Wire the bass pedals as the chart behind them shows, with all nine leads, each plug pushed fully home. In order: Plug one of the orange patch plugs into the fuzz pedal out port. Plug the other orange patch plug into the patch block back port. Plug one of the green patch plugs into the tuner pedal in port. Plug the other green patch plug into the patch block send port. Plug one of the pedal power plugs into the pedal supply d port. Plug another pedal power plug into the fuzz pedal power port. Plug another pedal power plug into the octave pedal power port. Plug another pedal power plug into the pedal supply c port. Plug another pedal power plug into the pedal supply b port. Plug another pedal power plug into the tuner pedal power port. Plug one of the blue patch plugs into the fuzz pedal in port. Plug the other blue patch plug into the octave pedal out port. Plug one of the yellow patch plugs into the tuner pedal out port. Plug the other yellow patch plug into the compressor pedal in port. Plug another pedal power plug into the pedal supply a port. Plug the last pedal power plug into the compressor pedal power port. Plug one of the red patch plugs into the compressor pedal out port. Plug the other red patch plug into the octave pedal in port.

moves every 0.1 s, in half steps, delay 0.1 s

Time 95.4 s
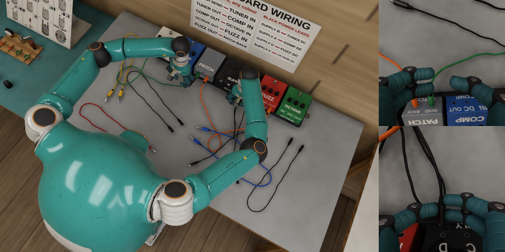C566 R566806416501600502410500543005t500487628i512509630m488510630e563747340 L502788431500600500419500559020t500519630i512482631m488482631e428737426

R510502517
R508500514
R508500514
R508500514
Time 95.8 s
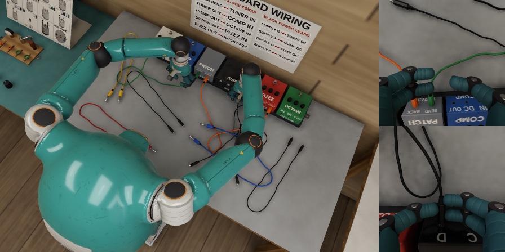C566 R568806420501600503409500542005t500487628i512509630m488510630e560746344 L502788431500600500419500559020t500519630i512482631m488482631e428737426

R508500514
R506500510
hold
R504500503
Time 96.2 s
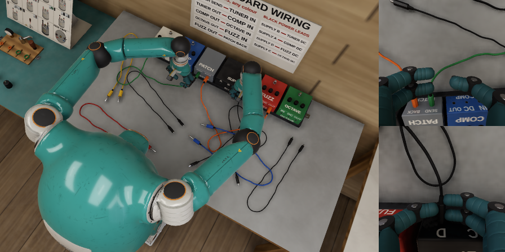C566 R569806422501600502409500542005t500487628i512509630m488510630e558745346 L502788431500600500419500559020t500519630i512482631m488482631e428737426

R502500499
L501502502
hold
hold
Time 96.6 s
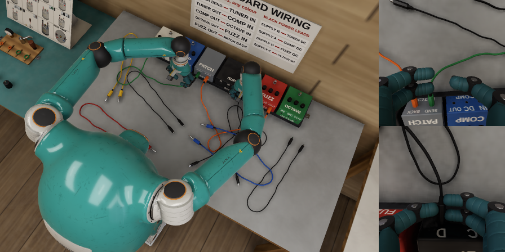C566 R569806422501600503409500542005t500487628i512509630m488510630e559746346 L502788431500600500419500559020t500519630i512482631m488482631e428737426

Rt500505498i500495498m500495498
Rt500502499i500498499m500498499
Rt500499500i500501500m500501500
Rt500498500i500502500m500502500
Rt500497500i500503500m500503500
Rt500495501i500504500m500504500
Ri500507500m500505500
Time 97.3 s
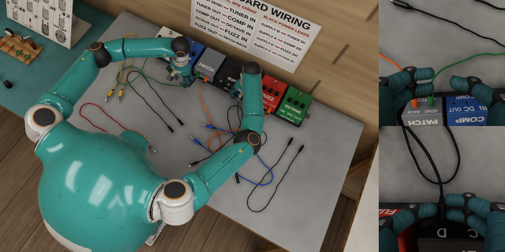C566 R569806422501600503409500542010t500485628i512512631m488513630e559746346 L502788431500600500419500559020t500519630i512482631m488482631e428738426

hold
Ri500503500
hold
hold
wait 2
